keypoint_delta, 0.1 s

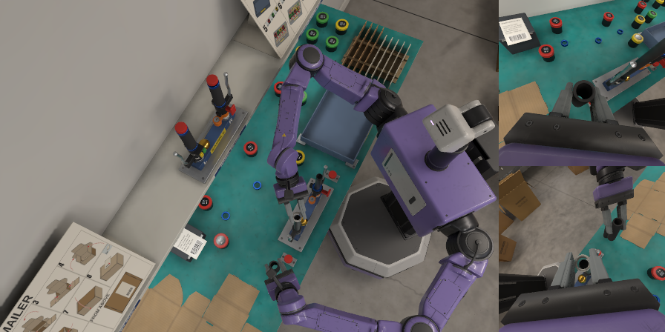R 24 1269 286, 19 71 -68, -96 0 -27, 29. L -56 1377 144, -27 70 66, 92 0 39, 34. Base. Camera 1556, -9 94 34, 99 10 0

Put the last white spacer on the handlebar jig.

R499509499475500494532500509 L500500500491500496509500504 B500500500
